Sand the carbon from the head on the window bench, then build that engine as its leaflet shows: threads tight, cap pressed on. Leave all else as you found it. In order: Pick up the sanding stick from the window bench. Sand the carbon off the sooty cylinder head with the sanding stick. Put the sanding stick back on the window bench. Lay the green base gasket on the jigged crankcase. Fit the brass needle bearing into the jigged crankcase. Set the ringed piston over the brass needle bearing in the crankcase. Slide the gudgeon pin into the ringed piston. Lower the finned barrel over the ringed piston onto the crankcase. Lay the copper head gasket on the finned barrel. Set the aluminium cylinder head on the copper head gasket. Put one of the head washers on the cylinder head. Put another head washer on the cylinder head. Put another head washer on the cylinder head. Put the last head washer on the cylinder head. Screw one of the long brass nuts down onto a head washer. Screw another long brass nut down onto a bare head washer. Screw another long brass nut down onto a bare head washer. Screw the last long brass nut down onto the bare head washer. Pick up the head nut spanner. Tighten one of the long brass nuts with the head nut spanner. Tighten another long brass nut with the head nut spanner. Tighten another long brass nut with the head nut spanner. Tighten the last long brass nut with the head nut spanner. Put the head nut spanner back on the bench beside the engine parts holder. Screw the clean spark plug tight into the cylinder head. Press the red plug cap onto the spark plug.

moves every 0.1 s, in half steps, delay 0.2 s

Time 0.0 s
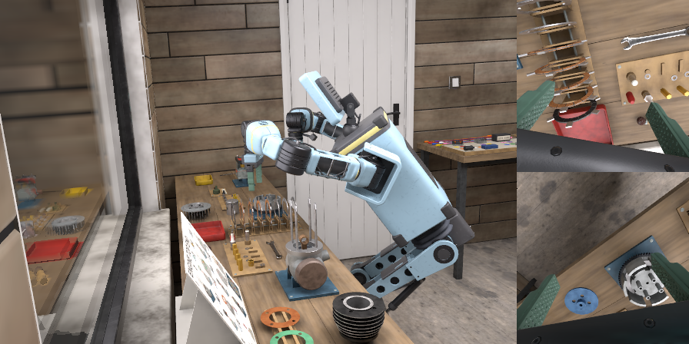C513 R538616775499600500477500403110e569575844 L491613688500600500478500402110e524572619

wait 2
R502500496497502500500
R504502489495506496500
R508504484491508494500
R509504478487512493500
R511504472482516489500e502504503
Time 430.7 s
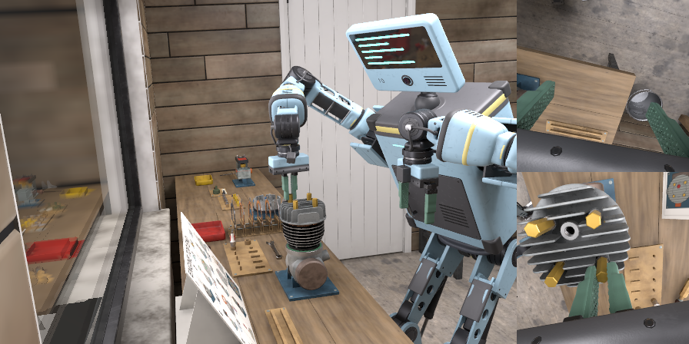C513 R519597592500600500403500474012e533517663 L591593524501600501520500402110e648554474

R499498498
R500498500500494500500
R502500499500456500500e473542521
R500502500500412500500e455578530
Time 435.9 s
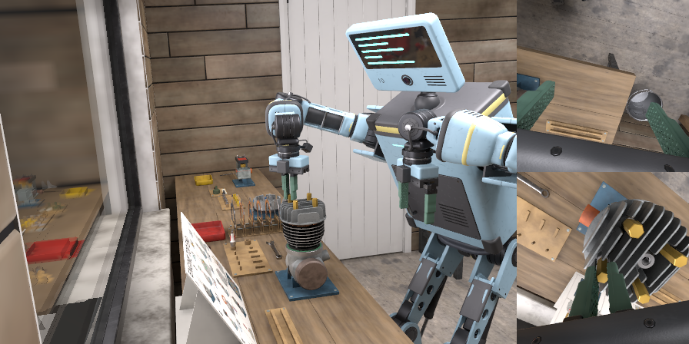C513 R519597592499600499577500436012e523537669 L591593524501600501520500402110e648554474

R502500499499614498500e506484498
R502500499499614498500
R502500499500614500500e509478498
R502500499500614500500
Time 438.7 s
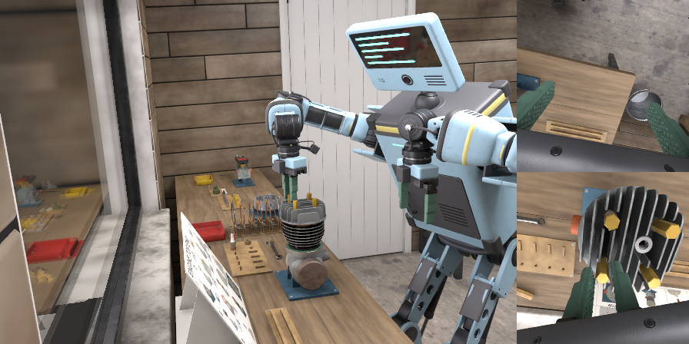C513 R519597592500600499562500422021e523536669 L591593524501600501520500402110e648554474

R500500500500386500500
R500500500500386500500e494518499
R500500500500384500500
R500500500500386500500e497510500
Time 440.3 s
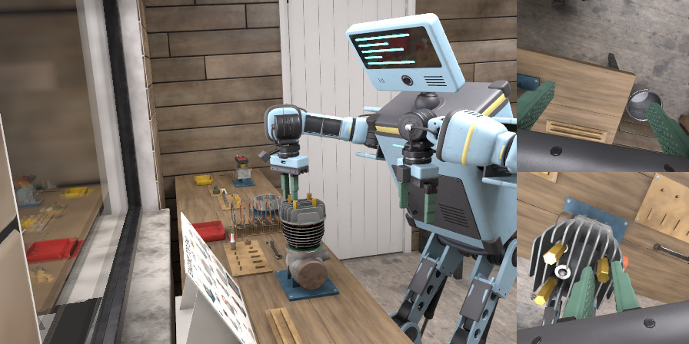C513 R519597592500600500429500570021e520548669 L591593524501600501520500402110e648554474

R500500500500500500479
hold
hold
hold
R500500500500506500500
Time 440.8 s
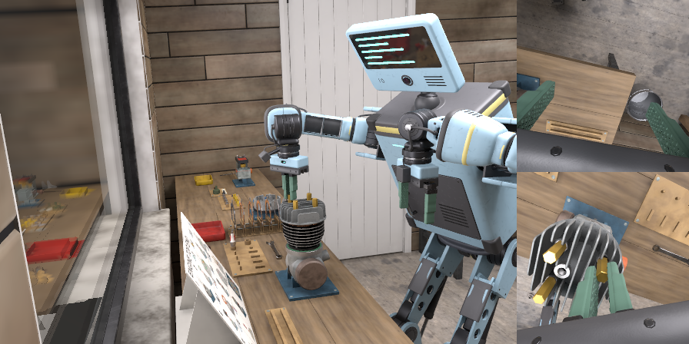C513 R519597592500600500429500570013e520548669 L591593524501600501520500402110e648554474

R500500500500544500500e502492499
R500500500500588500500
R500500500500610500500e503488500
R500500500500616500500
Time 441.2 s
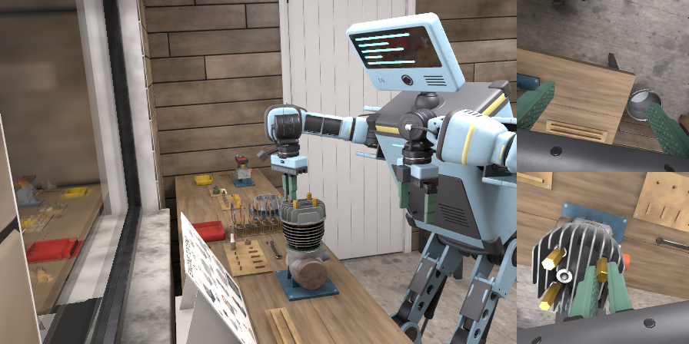C513 R519597592500600500447500585012e520547669 L591593524501600501520500402110e648554474

R500500500500616500500e503488500
R500500500500614500500
R500500500500614500500e504482499
R500500500500614500500
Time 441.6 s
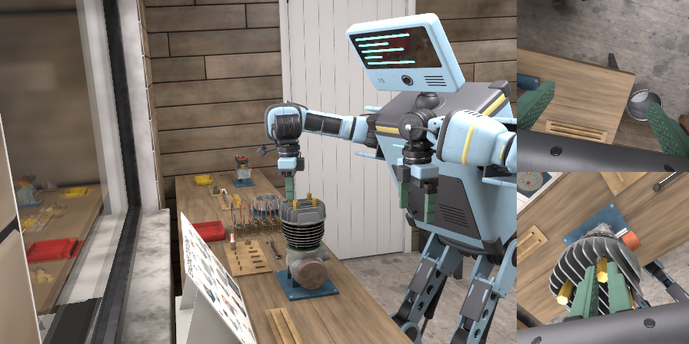C513 R519597592500600499530501595012e521545669 L591593524501600501520500402110e648554474

R500500500500616500500
R500500500500616500500e504484499
R500500500500614500500
R500500500500614500500e504486499
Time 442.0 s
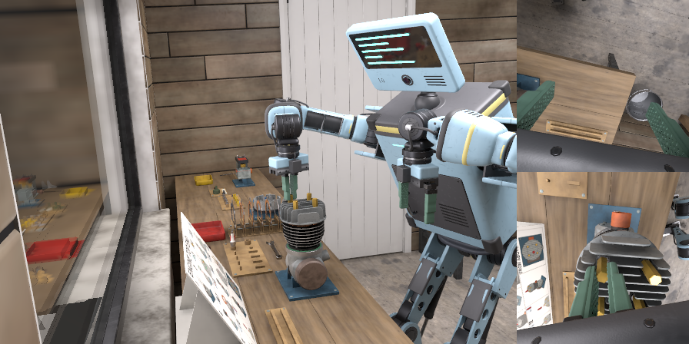C513 R519597592500600499593501538012e521542669 L591593524501600501520500402110e648554474

R501500502500616500500
R501500502500616500500e506482501
R501500502500614500500
R501500502500614500500e506482498
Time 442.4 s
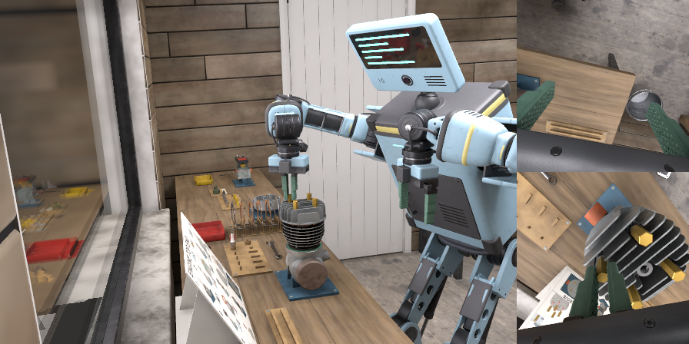C513 R519597592499600499588500453012e522539669 L591593524501600501520500402110e648554474

R502500499500614500500
R502500499499614498500e508480497
R503500500499616498500
R503500500500614500500e508480497
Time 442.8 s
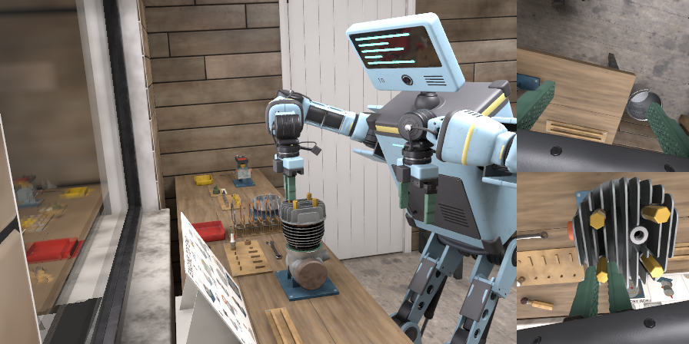C513 R519597592499600500521500402012e524535668 L591593524501600501520500402110e648554474

R502500499500614500500
R502500499500614500500e509478496
R502500499499614498500
R502500499499610498500e511478494
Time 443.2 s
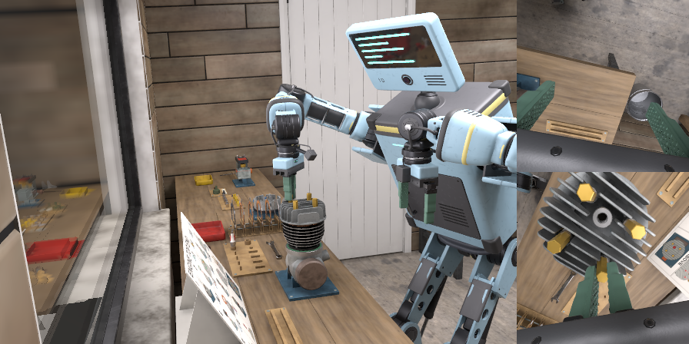C513 R519597592499600500439499421012e525531668 L591593524501600501520500402110e648554474

R502500499500570500500
R502500499500526500500
hold
hold
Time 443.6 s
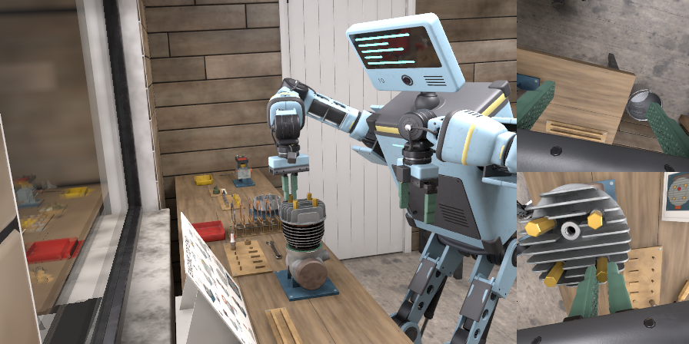C513 R519597592500600500404500473012e527526667 L591593524501600501520500402110e648554474

R502500499500498500510
R502500499500498500509
hold
hold
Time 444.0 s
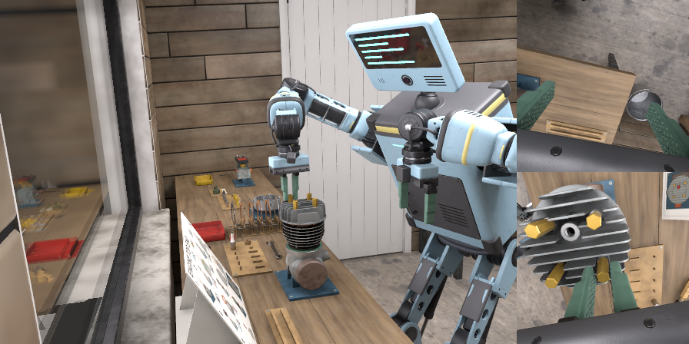C513 R519597592500600500403500474022e527526667 L591593524501600501520500402110e648554474

R498500501500494500500
R498500501500456500500
R500500500500412500500
R500500500500390500500e492516503
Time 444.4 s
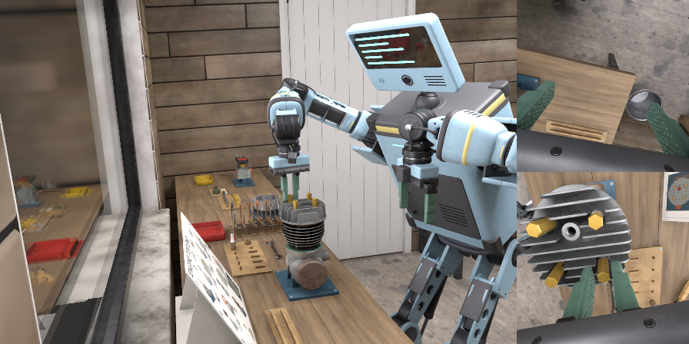C513 R519597592500600500405499467021e527526667 L591593524501600501520500402110e648554474

R500500500500386500500
R500500500500386500500
R500500500500386500500e491522504
R500500500500386500500
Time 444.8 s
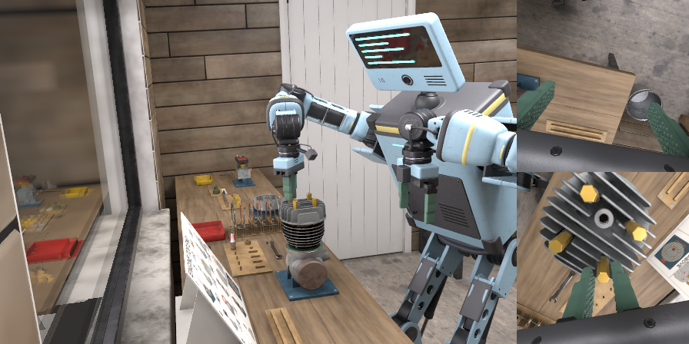C513 R519597592500600500459499409021e525531668 L591593524501600501520500402110e648554474

R500500500500386500500e494516502
R500502500500384500500
R500498500500384500500
R500500500500386500500e496514501
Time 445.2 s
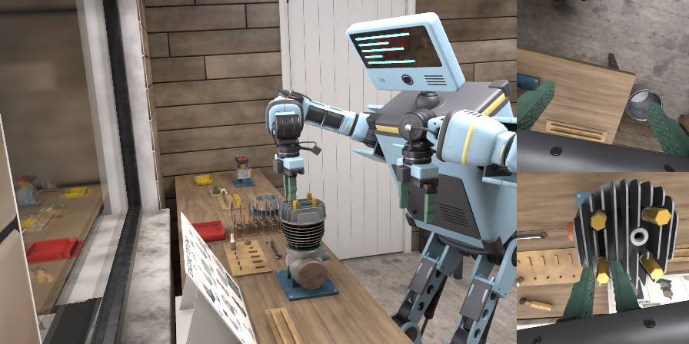C513 R519597592500600499543500410021e524535669 L591593524501600501520500402110e648554474

R500500500500386500500
R500500500500386500500e496514501
R500500500500386500500
R500500500500386500500e497510500
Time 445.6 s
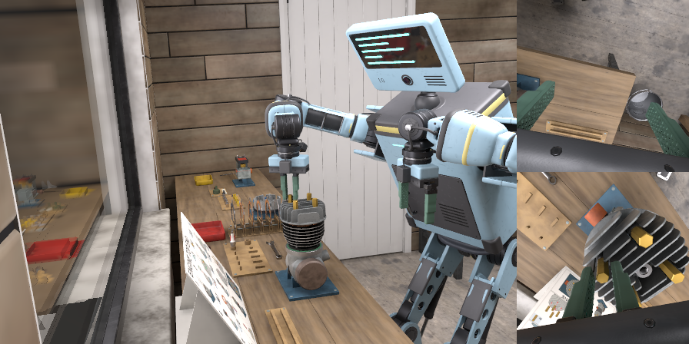C513 R519597592500600499597500476021e522539669 L591593524501600501520500402110e648554474

R500500500500386500500
R500500500500384500500
R500500500500386500500e497510500
R500500500498386501500
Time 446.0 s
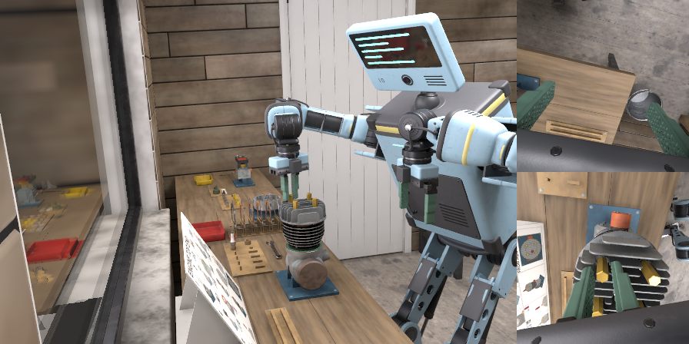C513 R519597592500600500581500559021e521542669 L591593524501600501520500402110e648554474

R500500500498386501500
R500500500500384500500e497512500
R500500500500386500500
R500500500500386500500
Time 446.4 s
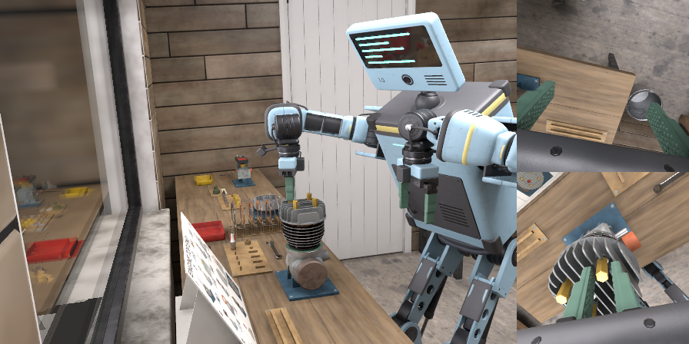C513 R519597592500600499507501600021e521545669 L591593524501600501520500402110e648554474

R500500500500390500500e499508498
R499500498498430501500
R500500500500474500500
hold
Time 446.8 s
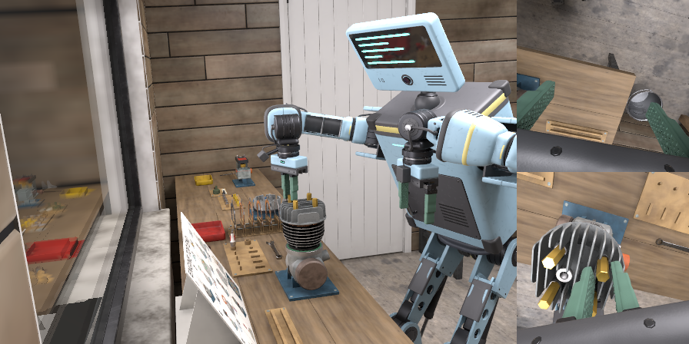C513 R519597592500600500432500574021e520548669 L591593524501600501520500402110e648554474

R500500500500500500500
R500500500500502500479
hold
hold
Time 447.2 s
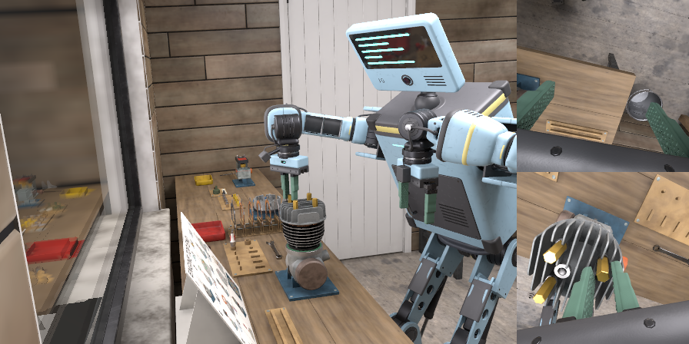C513 R519597592500600500429500570021e520548669 L591593524501600501520500402110e648554474

hold
R500500500500504500500
R500500500500544500500
R500500500500588500500e502490503
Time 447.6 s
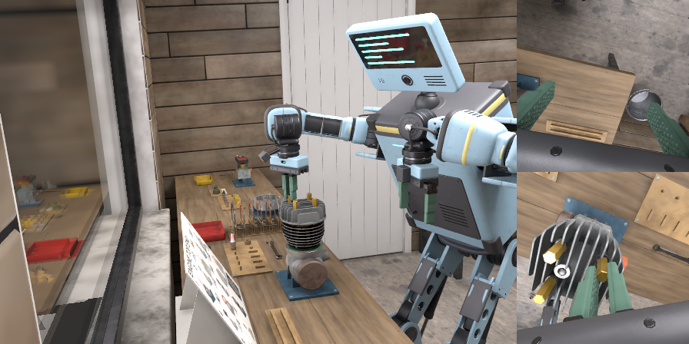C513 R519597592500600500429500571012e520548669 L591593524501600501520500402110e648554474

R500500500500610500500
R500500500500614500500e503488500
R500500500500614500500
R500500500500614500500e503488500
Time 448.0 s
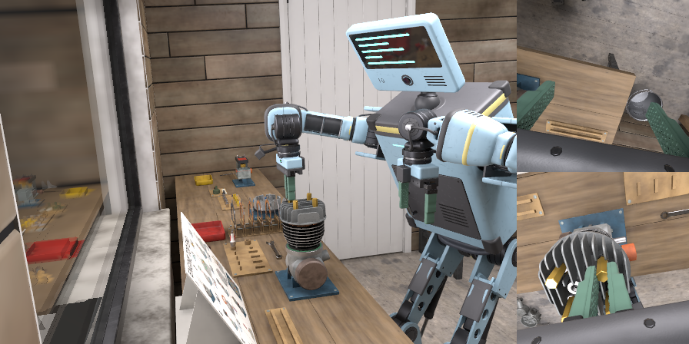C513 R519597592500600499487501599012e520546669 L591593524501600501520500402110e648554474

R500500500500616500500
R500500500500616500500e504482499
R500500500500614500500
R500500500500614500500
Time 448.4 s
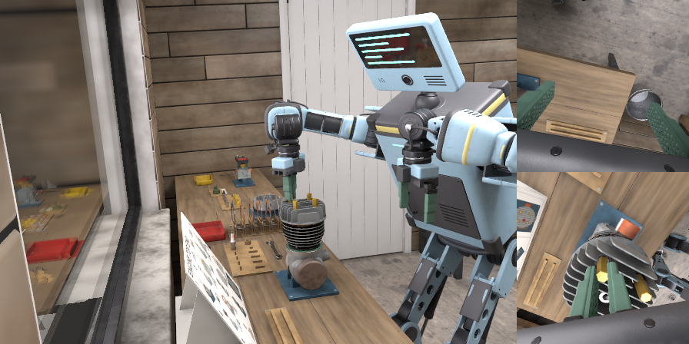C513 R519597592500600499568501573012e521544669 L591593524501600501520500402110e648554474

R500500500500614500500e504484499
R500500500500614500500
R501500502500616500500e504486499
R501500502500616500500e506482498
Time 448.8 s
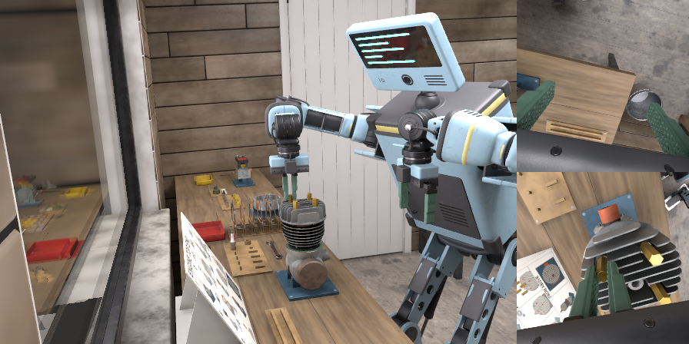C513 R519597592499600499600501496012e522541669 L591593524501600501520500402110e648554474

R501500502500614500500
R501500502499614498500e506482498
R503500500499614498500
R503500500500614500500
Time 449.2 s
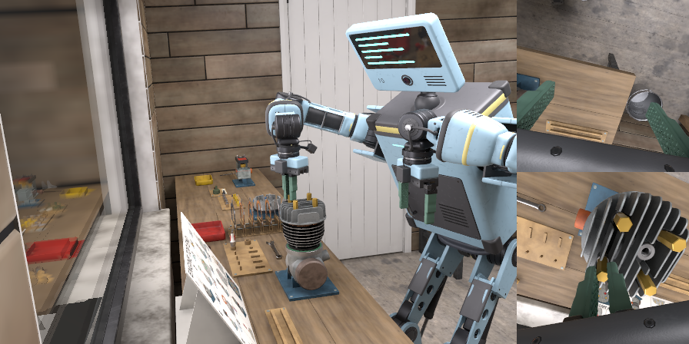C513 R519597592499600500561500421012e523537669 L591593524501600501520500402110e648554474

R503500500500616500500e508480497
R503500500499614498500
R502500499499614498500e509478496
R502500499500616500500
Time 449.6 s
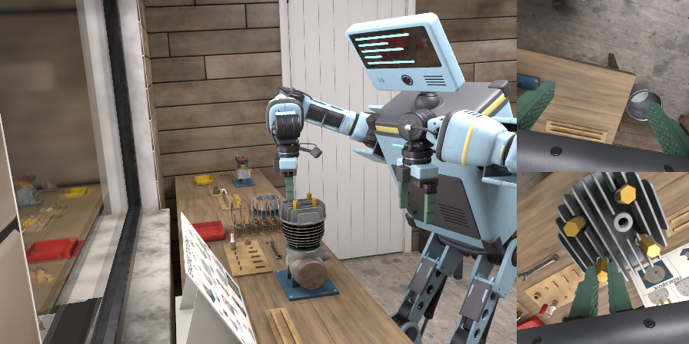C513 R519597592499600500478500402012e524533668 L591593524501600501520500402110e648554474

R502500499500614500500
R502500499500608500500e511476494
R502500499500570500500
R502500499500528500500
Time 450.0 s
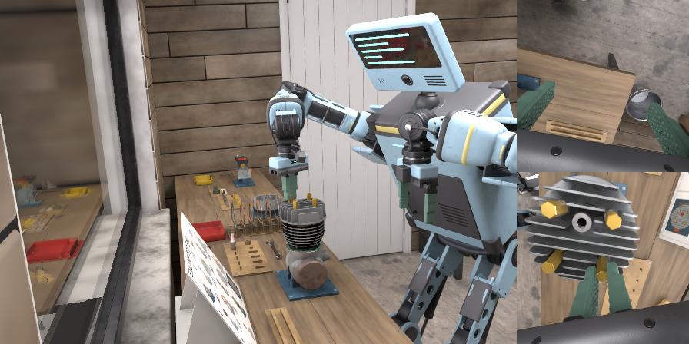C513 R519597592499600500411499453012e526529667 L591593524501600501520500402110e648554474

hold
hold
R502500499500498500510
R502500499499498498509
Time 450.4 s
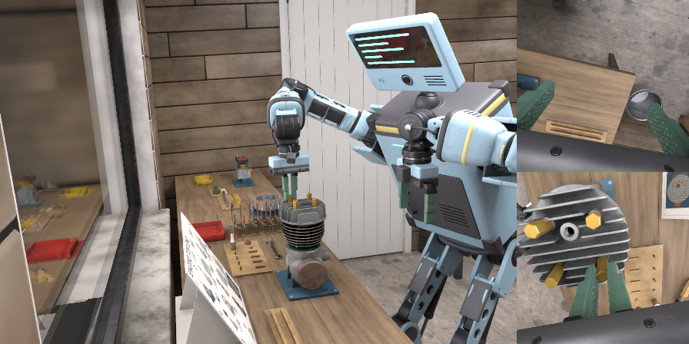C513 R519597592499600500403499474012e527526667 L591593524501600501520500402110e648554474

hold
hold
R498500501501494502500
R500500500501458502500
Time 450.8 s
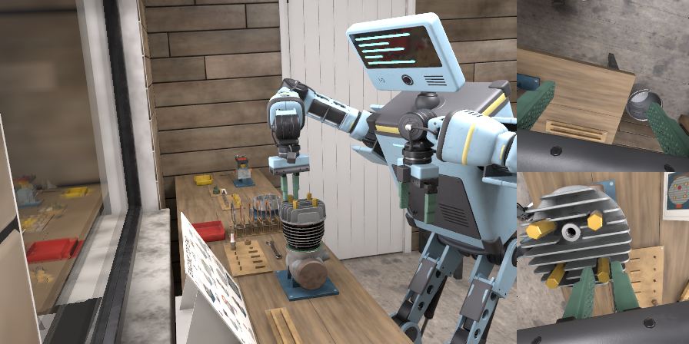C513 R519597592500600499403500474021e527527667 L591593524501600501520500402110e648554474

R500500500500414500500
R500500500499394498500e492518506
R500500500500390500500
R500500500500392500500
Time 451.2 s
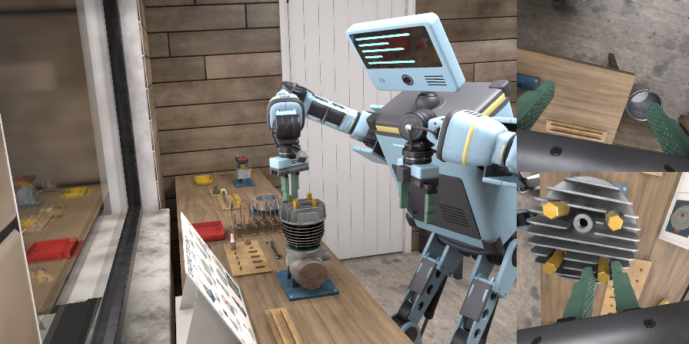C513 R519597592500600500424500436021e526529667 L591593524501600501520500402110e648554474

R500500500500390500500e492520506
R500500500500390500500
R500500500500390500500
R500500500500390500500e494516502
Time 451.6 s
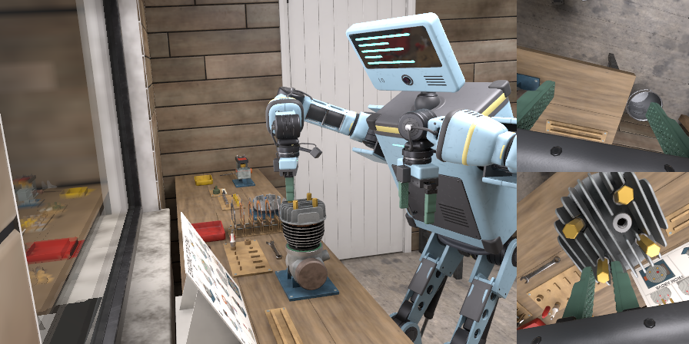C513 R519597592500600499496499400021e524533668 L591593524501600501520500402110e648554474

R500500500500390500500
R500500500500390500500e496514501
R500500500500390500500
R500500500500390500500e496514501
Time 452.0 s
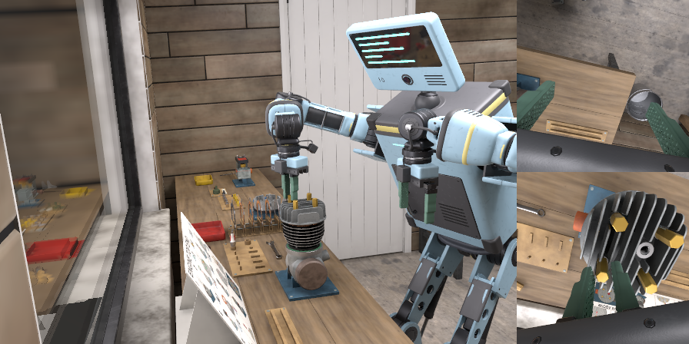C513 R519597592500600500572500430021e523537669 L591593524501600501520500402110e648554474

R500500500500390500500
R500500500500390500500e497510500
R500500500500390500500
R500500500500390500500
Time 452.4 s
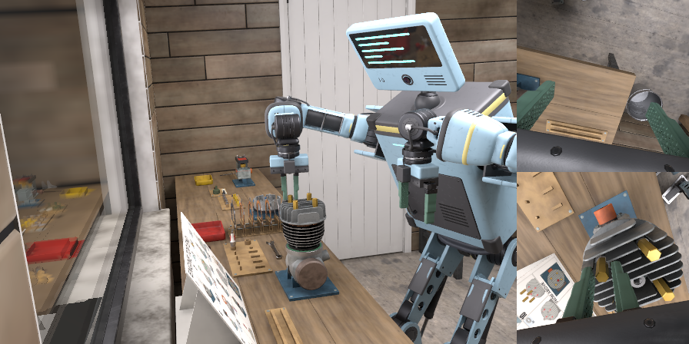C513 R519597592500600500600500507021e522541669 L591593524501600501520500402110e648554474

R500500500500390500500e497512502
R499500498498392501500
R500500500498396501500
R500500500500432500500e499506498
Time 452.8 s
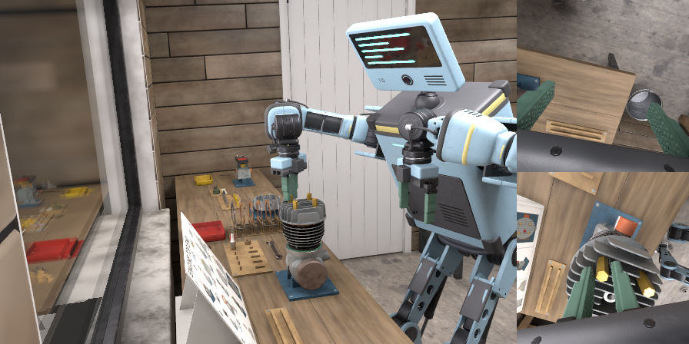C513 R519597592500600500562500579021e521543669 L591593524501600501520500402110e648554474

R500500500500474500500
hold
hold
R500500500500500500479
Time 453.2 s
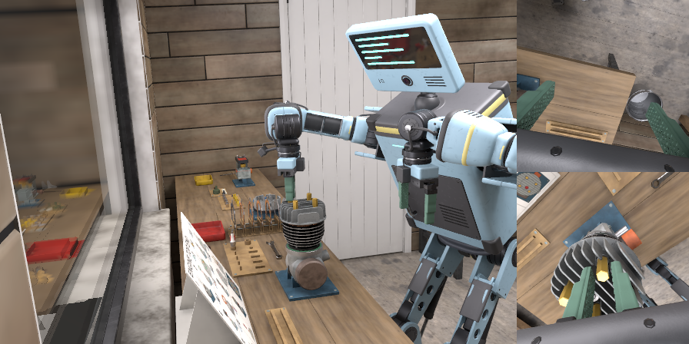C513 R519597592500600499525501597021e521545669 L591593524501600501520500402110e648554474

hold
hold
hold
R500500500500506500500
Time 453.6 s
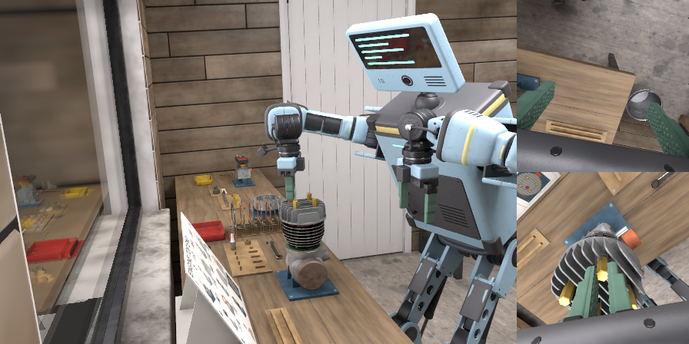C513 R519597592500600499525501597012e521545669 L591593524501600501520500402110e648554474

R500500500500538500500
R500500500500578500500e503486498
R500500500502596499500
R500500500502598499500
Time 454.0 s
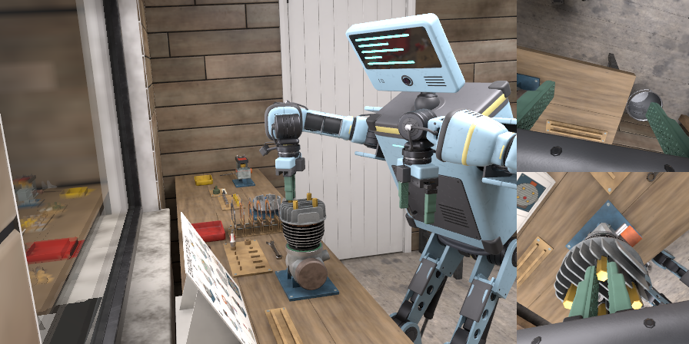C513 R519597592500600499544501590012e521545669 L591593524501600501520500402110e648554474

R500500500500600500500e503488498
R500500500500600500500
R501500502500600500500
R501500502500600500500e504486502
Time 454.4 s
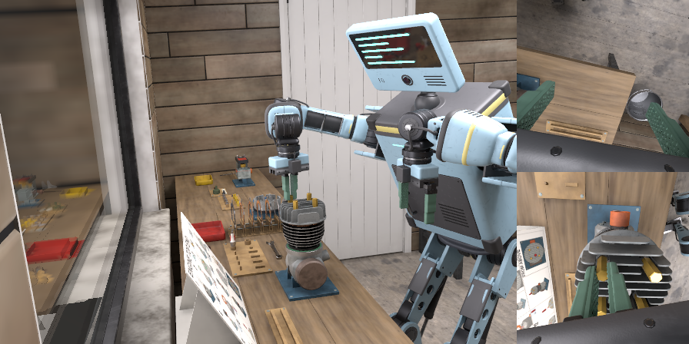C513 R519597592500600499594501535012e521542669 L591593524501600501520500402110e648554474

R501500502500600500500
R501500502502600499500e505484496
R501500502502600499500
R501500502500600500500e506482498
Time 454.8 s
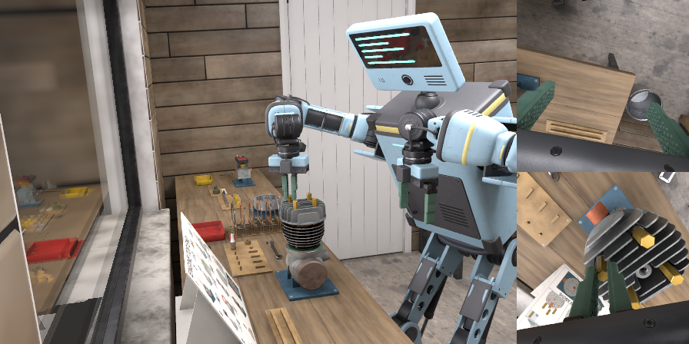C513 R519597592499600499592500460012e522539669 L591593524501600501520500402110e648554474

R501500502500600500500
R503500500500600500500
R503500500500600500500e506484498
R503500500500600500500
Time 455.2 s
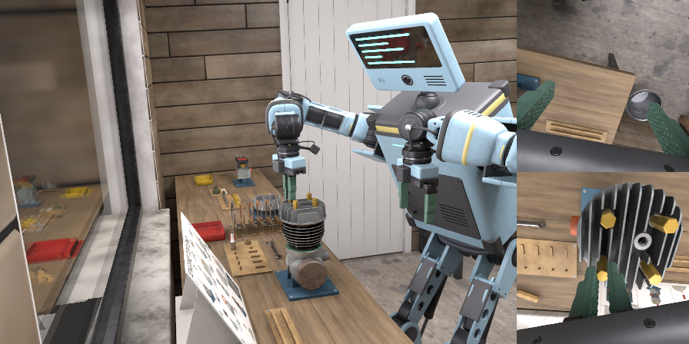C513 R519597592499600500539500408012e523536669 L591593524501600501520500402110e648554474

R503500500500600500500e506484498
R503498500499600498500
R502498499499600498500e509478498
R500500500500474500500
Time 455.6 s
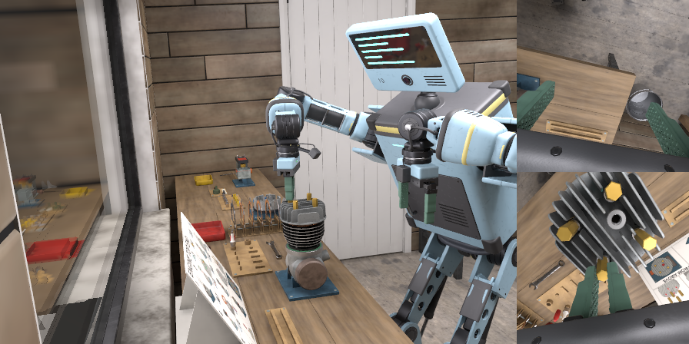C513 R519597592499600500465500406012e524533668 L591593524501600501520500402110e648554474

hold
hold
hold
hold
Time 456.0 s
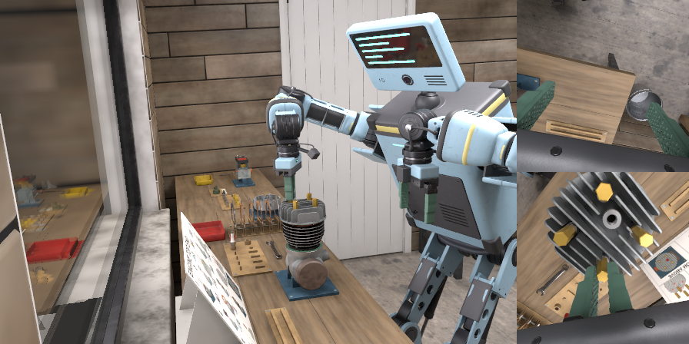C513 R519597592500600500467499406012e525532668 L591593524501600501520500402110e648554474

R498500501501500502510
hold
R500500500500500500500
hold
R498494501500502500508
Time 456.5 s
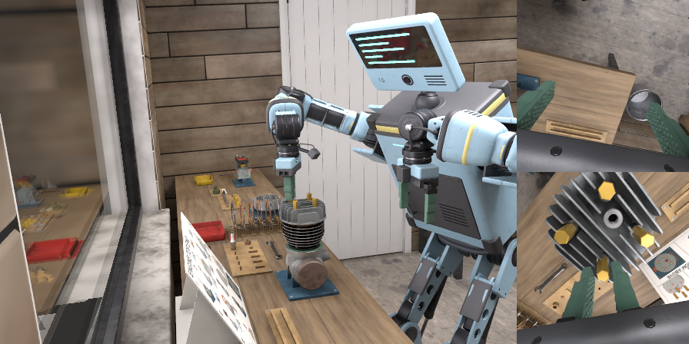C513 R519597592499600500467500406022e525532668 L591593524501600501520500402110e648554474

R489478508500506500500
R475476519500514500500
R456506541500528500500
R446542564500540500500
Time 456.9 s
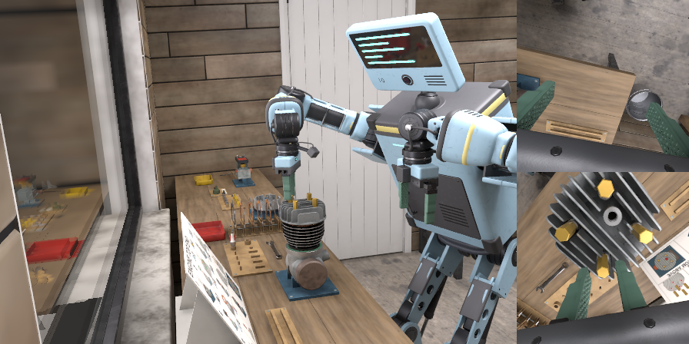C513 R518595593499600500465500406030e525532669 L591593524501600501520500402110e648554474

R455568580500546500500e500530566
R473580586500546500500e505530569
R489584588500548500500
R501586587500548500500e509556578
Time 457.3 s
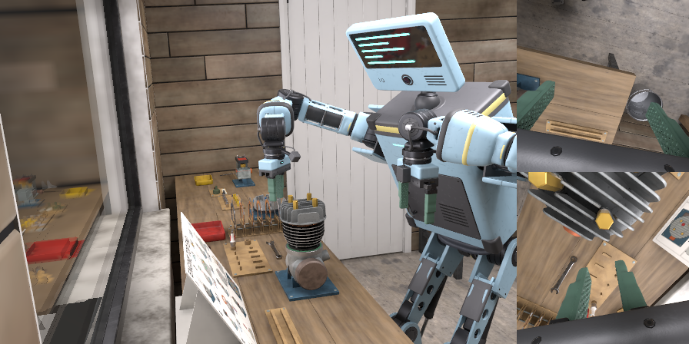C513 R508602605500600500441500419030e525536680 L591593524501600501520500402110e648554474

R505586586500548500500e514560577
R508590587501548502500
R509588584501546502500e522560569 L500500500
R508586580500544500500
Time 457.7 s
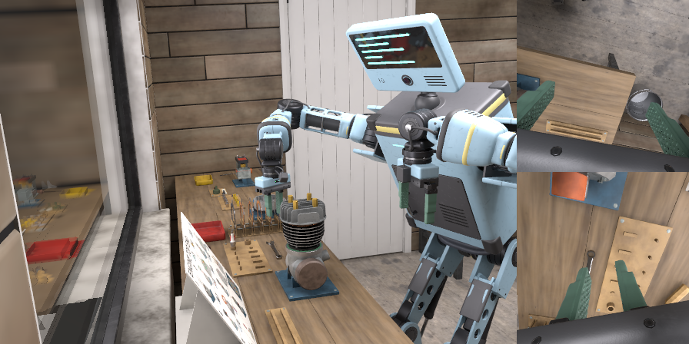C513 R507621624500600500416500446030e527547696 L591593524501600501520501402110e648554474

R505578566500536500500e525552546
R502568549500526500500e517540529
R501560524500514500500
R500546507
